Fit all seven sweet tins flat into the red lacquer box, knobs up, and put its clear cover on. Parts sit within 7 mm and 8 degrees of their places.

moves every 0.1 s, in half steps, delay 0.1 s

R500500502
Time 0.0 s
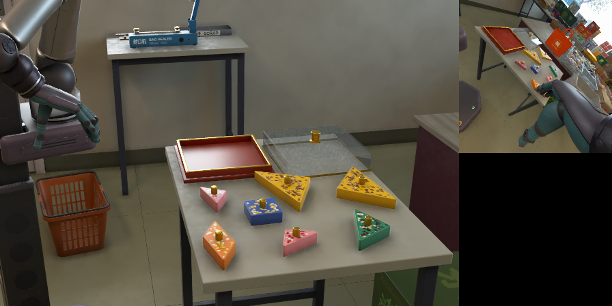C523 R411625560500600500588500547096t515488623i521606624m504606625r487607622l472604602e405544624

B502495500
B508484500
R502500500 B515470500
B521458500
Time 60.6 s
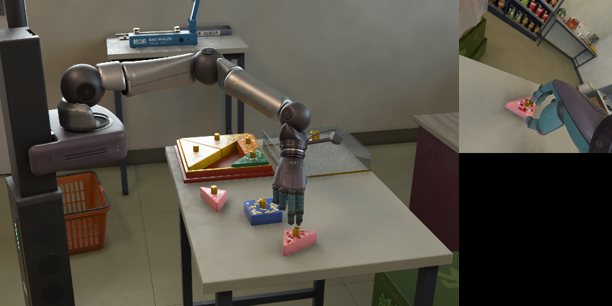C523 R539682577500600500486500401031t515523624i524570625m506570625r490540566l479539560e485616673

hold
R498500496
hold
hold
hold
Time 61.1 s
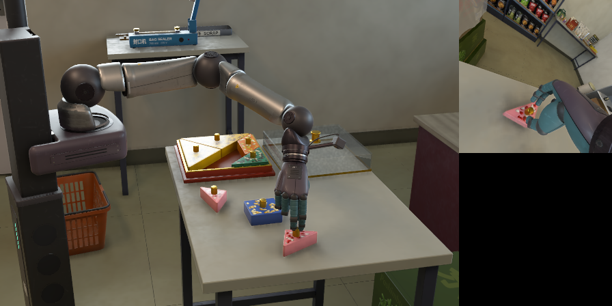C523 R540682573500600500486500401031t515523624i524570625m506570625r490540566l479539560e486617669

hold
R496498502
hold
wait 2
R498510500
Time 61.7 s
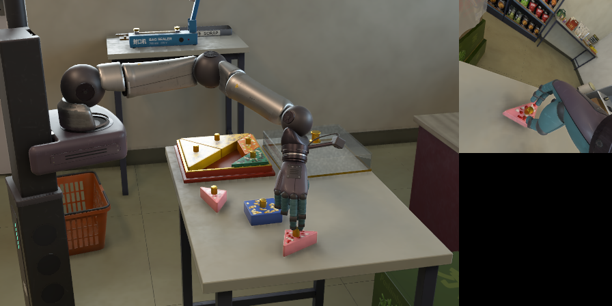C523 R540682574500600500486500401031t515523624i524570625m506570625r490540566l479539560e486617670

R496522500
R496528500
R496526500
R498516500
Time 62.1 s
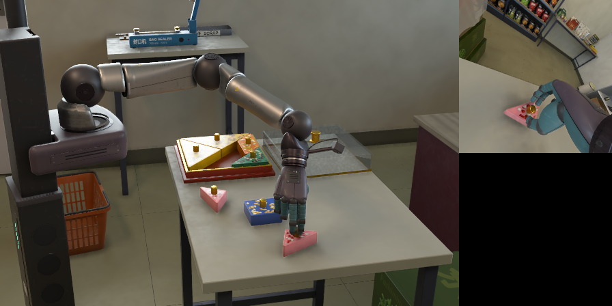C523 R539686574500600500486500401031t515523624i524570625m506570625r490540566l479539560e486618670

hold
hold
hold
Rt500507500i498497500m498497500
Ri498494499m498494498
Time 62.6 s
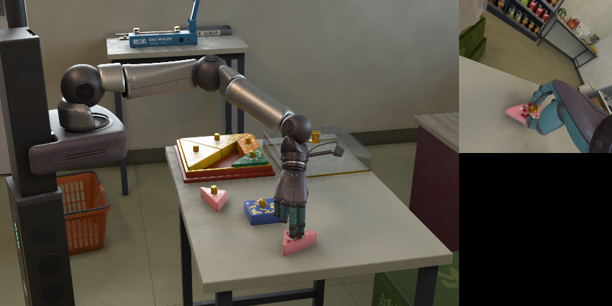C523 R539688574500600500486500401031t515523624i524570625m506570625r490540566l479539560e486619670

Rt500508500i499494499m498494498
Rt501509499i500494498m499494497
Rt501509499i500494498m500494497
Rt501509498i500494498m500494497
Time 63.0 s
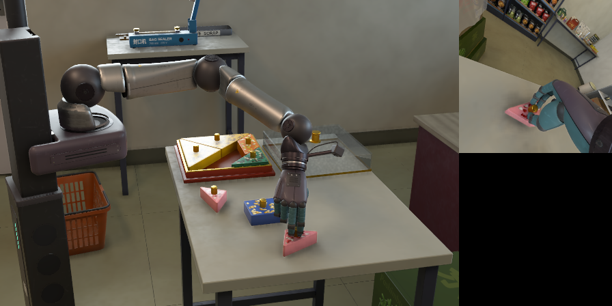C523 R539688574500600500486500401014t516534624i522563624m504563623r490540566l479539560e486619670

Rt501509498i499494498m501494497
Rt500511497i499494498m501494497
Rt500512497
Rt499512496
Rt499513496
